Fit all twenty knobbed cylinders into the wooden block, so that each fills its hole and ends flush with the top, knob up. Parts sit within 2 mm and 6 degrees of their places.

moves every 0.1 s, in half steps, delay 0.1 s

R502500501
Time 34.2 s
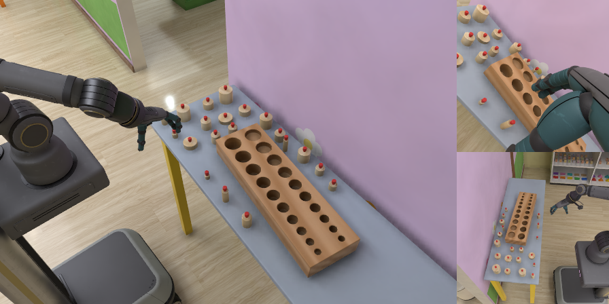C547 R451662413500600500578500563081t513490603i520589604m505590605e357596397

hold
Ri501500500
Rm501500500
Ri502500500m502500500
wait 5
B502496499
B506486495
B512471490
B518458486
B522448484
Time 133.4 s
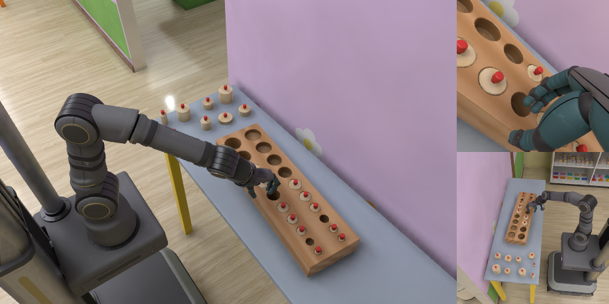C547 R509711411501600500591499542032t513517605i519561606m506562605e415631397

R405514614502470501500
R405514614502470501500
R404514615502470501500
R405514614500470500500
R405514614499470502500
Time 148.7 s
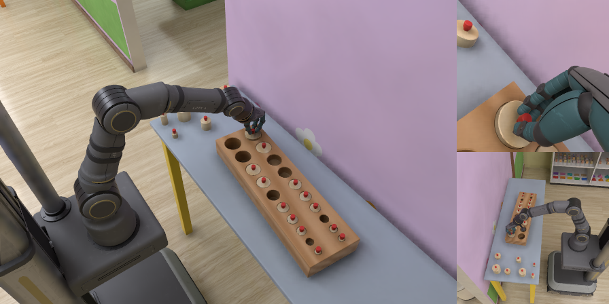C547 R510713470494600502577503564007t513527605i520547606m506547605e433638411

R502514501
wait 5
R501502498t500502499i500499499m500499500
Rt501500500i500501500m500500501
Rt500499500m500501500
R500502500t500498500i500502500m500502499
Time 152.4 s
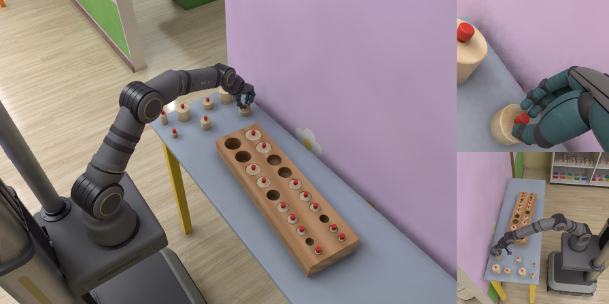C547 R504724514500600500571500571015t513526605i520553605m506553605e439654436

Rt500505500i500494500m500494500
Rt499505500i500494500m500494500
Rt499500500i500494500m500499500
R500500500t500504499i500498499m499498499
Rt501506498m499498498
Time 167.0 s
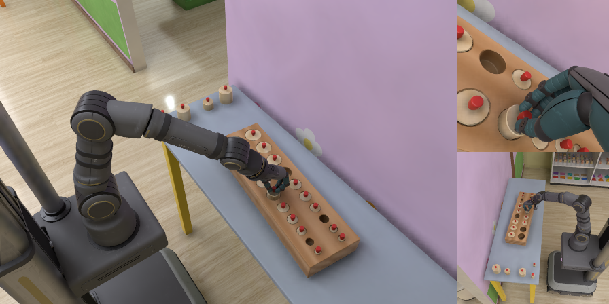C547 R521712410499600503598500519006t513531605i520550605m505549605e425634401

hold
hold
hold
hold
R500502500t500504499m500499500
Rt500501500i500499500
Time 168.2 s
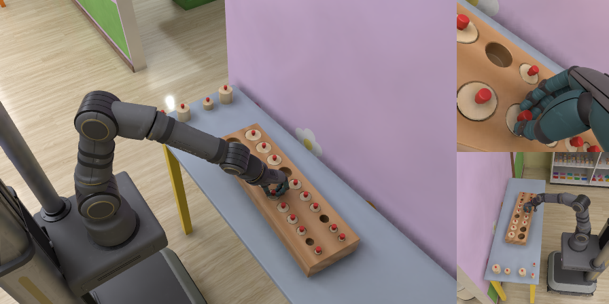C547 R521715410499600503598500519015t512526605i520555606m505553606e426634402

R481464518498492499500
R459466539498486499500t500494499i500504499
R432480566497478500500
R411492585497472500500
R397502599497466500500
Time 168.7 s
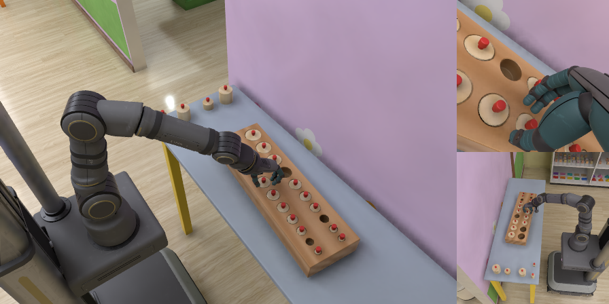C547 R513709418500600502596500529032t512517604i520561605m505562606e417632399

R390508604498464499500i500500501
R389512606498462499500
R389514606498462499500
R389516606499462502500
R389516606499464502500
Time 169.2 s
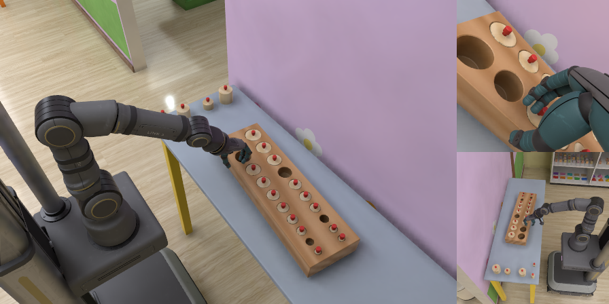C547 R491712439501600500586499552032t512517604i520562606m505562606e405631394

R389516606499464502500
R389514606500464500500
R389514606502462501500
R389514606502462501500
R387516604500462503500
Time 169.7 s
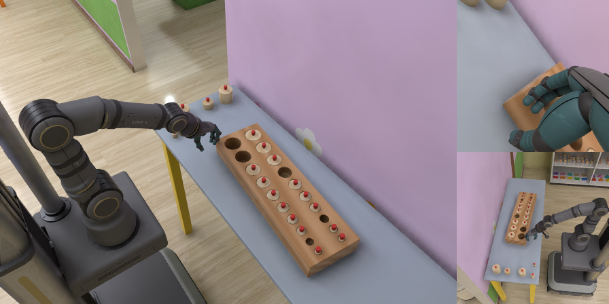C547 R470715460501600500570500571032t512517604i520562606m505562606e401631393

R389516606502464501500
R390518604502464501500
R394520599502466501500
R408524585502470501500
R429524566502476501500
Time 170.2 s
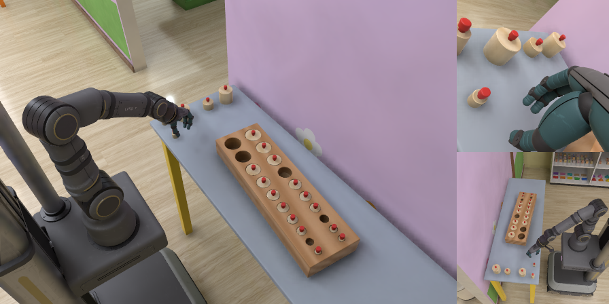C547 R449718480501600500551500586032t512517604i520562606m505562606e404631398

R456520542
hold
hold
hold
hold
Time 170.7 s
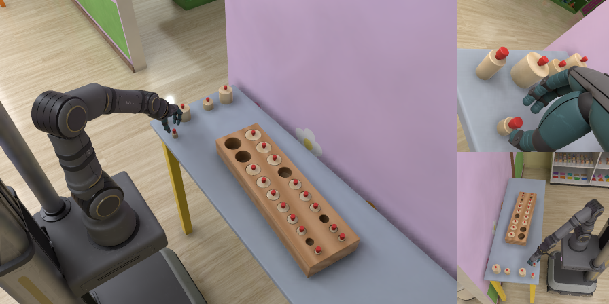C547 R443721485500600500546500589032t512517604i520562606m505562606e406631401

hold
hold
hold
R504498498
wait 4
R503512500t500505500i500494499m500494499
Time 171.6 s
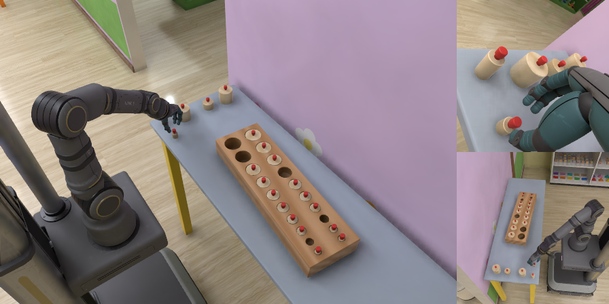C547 R443721485500600500546500589032t512517604i520562606m505562606e406631401

R503522500
R503530500i500494500m500494500
R503528500t500504500i500496500m500495500
R503520500t500504500i500496500m500495500
Rt500504500i500495500m500495500
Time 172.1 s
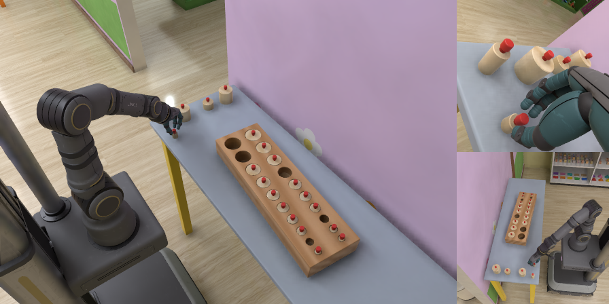C547 R444725485500600500546500589017t513524604i520553605m505553605e409631403

Rt500504500i500496500m500495500
Rt500504500i500495500m500495500
Rt500504500i500495500m500495500
Rt500504500i500495500m500495500
Rt500501500i500499500m500499500
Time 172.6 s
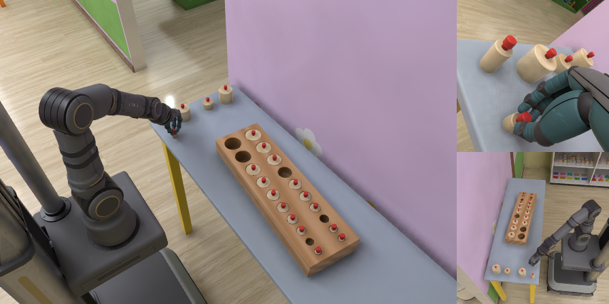C547 R444726485500600500546500589007t513528605i521548606m505547606e409631404

Rt500505499i499499499m500499499
R501498498i499499499
R503482497t501507498i499496499m500497499
R510462490498502499500t501506499
R528442471498508499500
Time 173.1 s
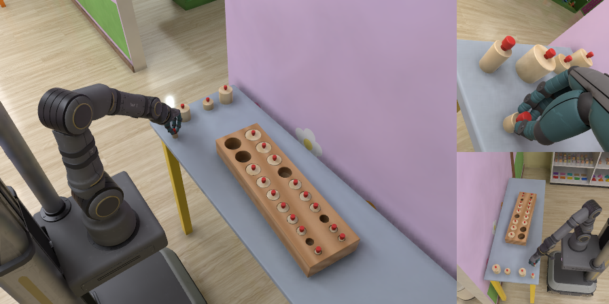C547 R444724485500600500546500589006t513529605i520548606m505547606e408631402

R548434447500514500500
R570438423499522502500
R584448406499526502500
R593462398499530502500
R598472391500530500500
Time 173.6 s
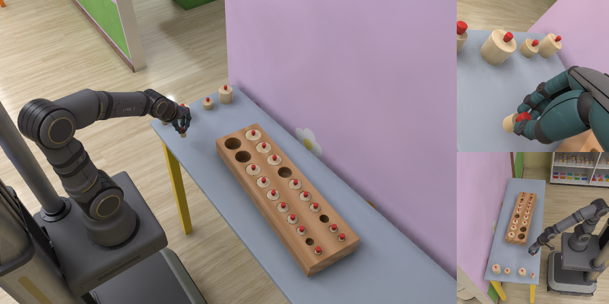C547 R457713471500600500558500582006t513528605i520547606m505546606e400632393

R600478388500532500500
R600482388500532500500
R600484388498532499500
R600484388498532499500
R600482388498532499500
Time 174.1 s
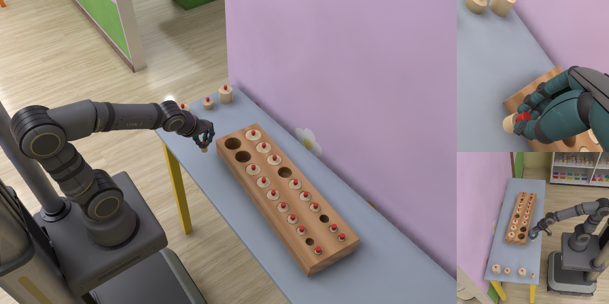C547 R476709449500600500574500568006t513528605i520547606m505546606e398632389

R600484388498532499500
R602482390498532499500
R602484390500532500500
R602484390500532500500
R602484387498532499500
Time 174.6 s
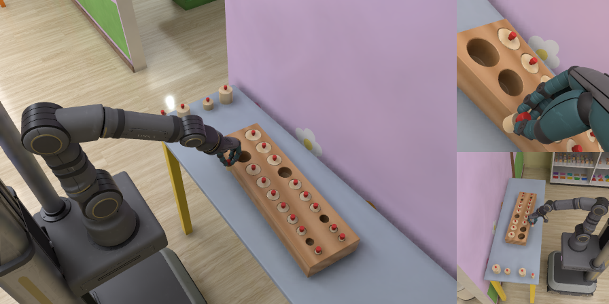C547 R495706427500600500587500550006t513528605i520547606m505546606e403631392

R600484388498532499500
R600484388498532499500
R600484388498532499500
R600484388498532499500
R600482388498532499500
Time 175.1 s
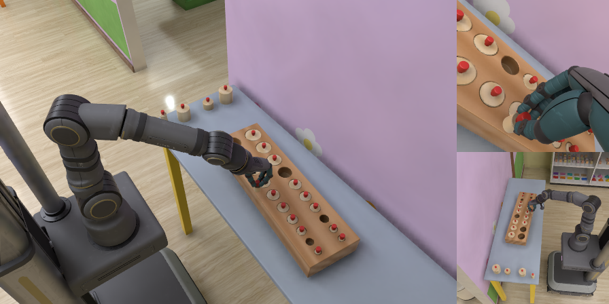C547 R514702405500600500595500530006t513528605i520547606m505546606e416632397

R602484390498532499500
R600486388500532500500
R599492390500530500500
R594506396500528497500
R585522407500526497500
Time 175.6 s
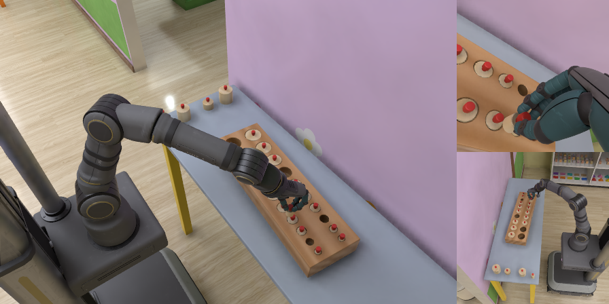C547 R534700383499600500600501510006t513528605i520547606m505546606e435637401

R565540429500520497500
R542550454498514499500
R522542476
hold
R503510497500502500500
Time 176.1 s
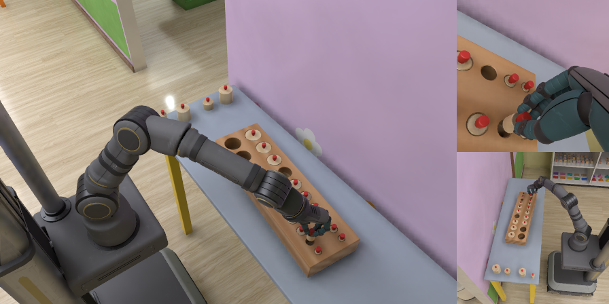C547 R542708374500600499600500500006t513528605i520547606m505546606e446643400

hold
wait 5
R499498502
hold
hold
hold
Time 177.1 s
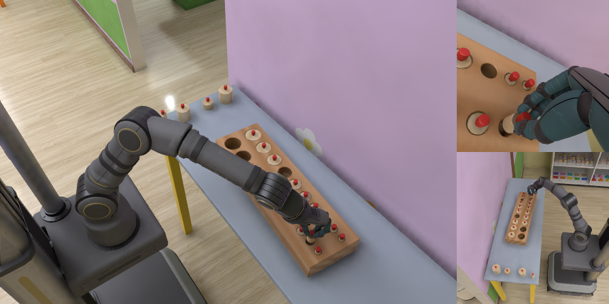C547 R542708374500600500600500500006t513528605i520547606m505546606e445643400

R501504498503500500500
R501508496504500501500
R501514496
R500520497
R500528500
R500534500
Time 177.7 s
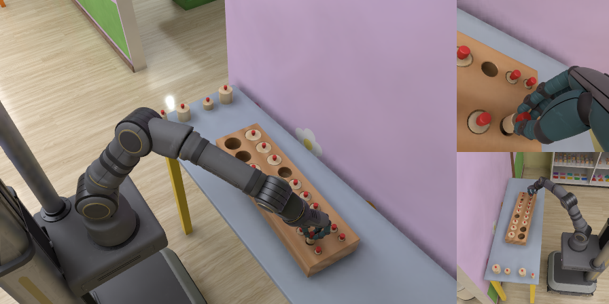C547 R542710373499600502600501500006t513528605i520547606m505546606e446644399

R500530500
R500522500
R500512500
hold
hold
